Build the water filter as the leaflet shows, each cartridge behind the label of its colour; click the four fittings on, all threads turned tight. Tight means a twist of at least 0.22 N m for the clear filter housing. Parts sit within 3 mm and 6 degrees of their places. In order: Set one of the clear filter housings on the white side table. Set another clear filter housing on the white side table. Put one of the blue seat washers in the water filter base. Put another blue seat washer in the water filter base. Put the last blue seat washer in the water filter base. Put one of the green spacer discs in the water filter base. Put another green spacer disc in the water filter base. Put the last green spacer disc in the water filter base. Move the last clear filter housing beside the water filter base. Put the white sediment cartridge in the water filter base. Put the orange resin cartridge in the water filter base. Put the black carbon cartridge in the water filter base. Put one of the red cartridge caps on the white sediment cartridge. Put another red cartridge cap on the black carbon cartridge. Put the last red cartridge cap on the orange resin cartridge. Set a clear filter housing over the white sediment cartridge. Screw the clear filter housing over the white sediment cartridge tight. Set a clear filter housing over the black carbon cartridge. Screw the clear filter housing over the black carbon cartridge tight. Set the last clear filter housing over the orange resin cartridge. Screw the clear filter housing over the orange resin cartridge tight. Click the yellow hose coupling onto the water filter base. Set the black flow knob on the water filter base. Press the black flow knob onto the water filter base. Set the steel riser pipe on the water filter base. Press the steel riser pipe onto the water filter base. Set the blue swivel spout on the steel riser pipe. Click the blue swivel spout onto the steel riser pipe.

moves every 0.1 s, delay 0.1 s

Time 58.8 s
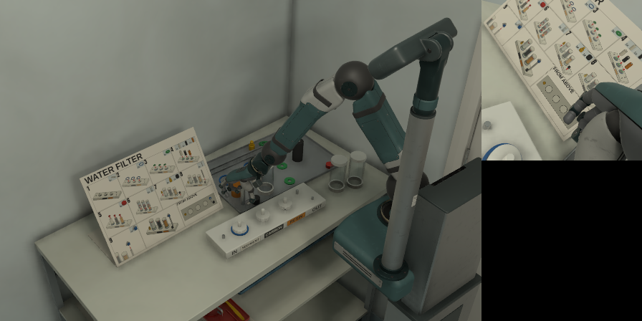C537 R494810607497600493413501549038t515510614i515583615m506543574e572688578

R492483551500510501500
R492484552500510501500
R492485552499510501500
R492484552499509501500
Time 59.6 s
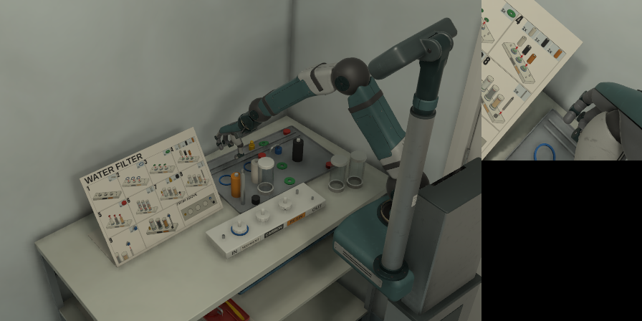C537 R486796649492599492430501572038t515510614i515583615m506543574e571693592

R494522540500506501500
R497538527500504501500
R499548514
R500552505
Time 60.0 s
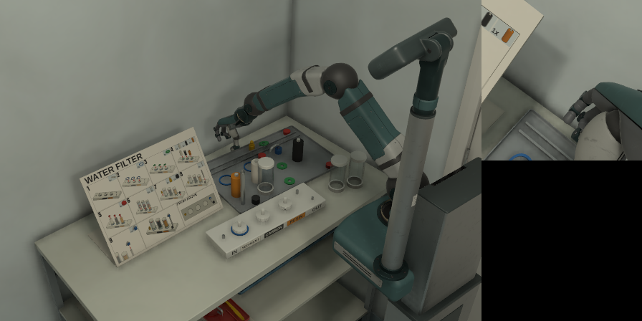C537 R483804665491599491437501577038t515510614i515583615m506543574e565703601

R501552501
R501546500
R501537500
R501524500
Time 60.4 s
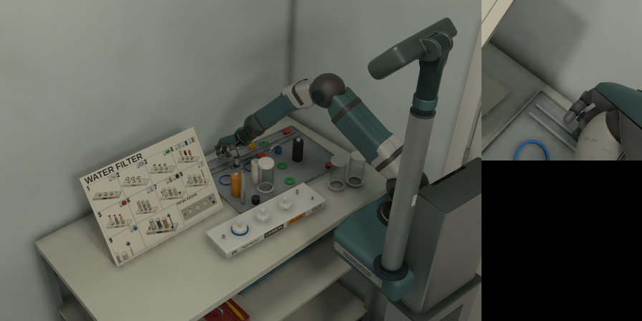C537 R483825667491599492437500578038t515510614i515583615m506543574e559714607

R501511500
hold
hold
hold
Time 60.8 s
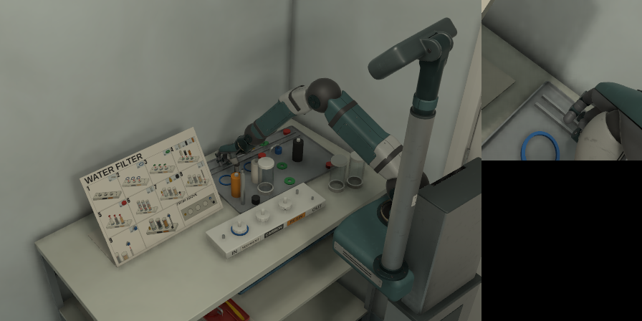C537 R484831667490599492437500578038t515510614i515583615m506543574e557718609

R500500500
R500504499
R500511499
R500516500
R500518500
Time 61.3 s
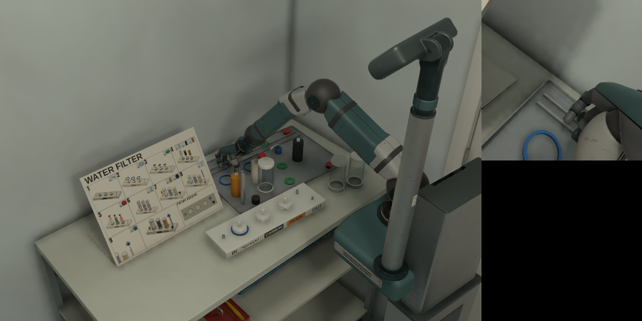C537 R484833666490599492437500578038t515510614i515583615m506543574e557719609

R500517500
R500516500
R500512500
R500507500
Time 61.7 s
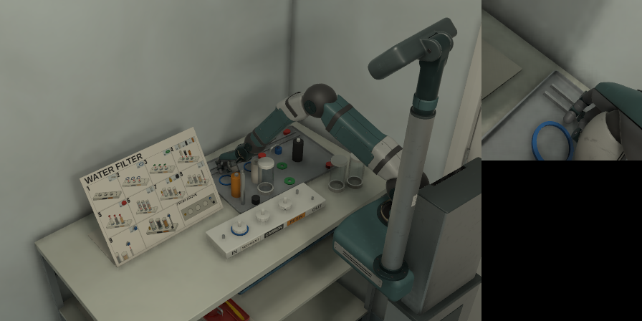C537 R484841666490599492437500578038t515510614i515583615m506543574e555724611

hold
hold
R500505500t501506493i501495492
R500507500
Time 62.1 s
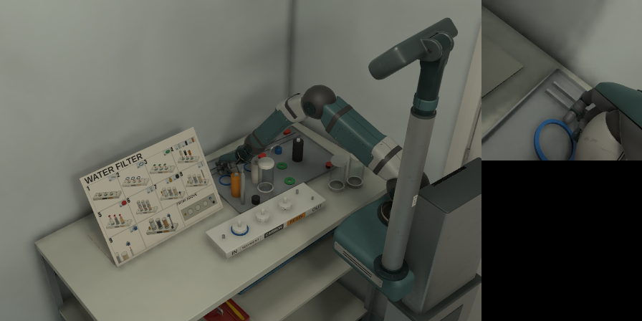C537 R484842666491599492437500578038t515510613i515583615m506543574e554725611

R500508501i500496494
R500506501t499499502i499499501
R501505500t499501503i500496502m500500498
Rm500500497
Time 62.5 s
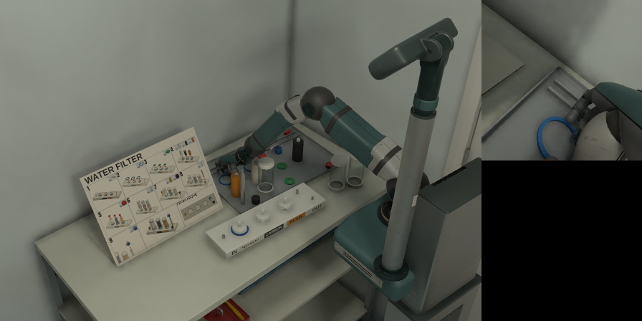C537 R483843667490599492437500578032t516514608i515580608m506543574e554726612

Rt499502502m500500497
R501507499m500500497
Rm500500497
hold
R501506499i500496500m500500497
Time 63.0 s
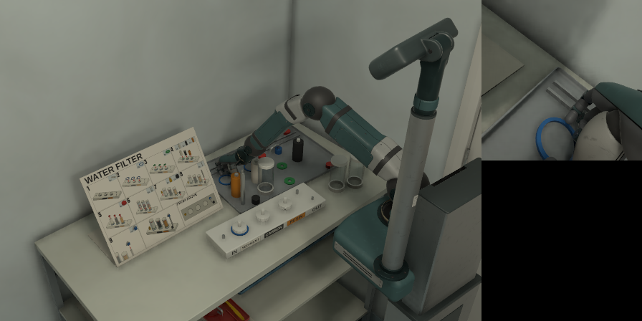C537 R483843667490599492437500578032t516515609i516580609m506544569e554726612

R501503499
R501499499t498502501m500500497
R501494499
R501489500
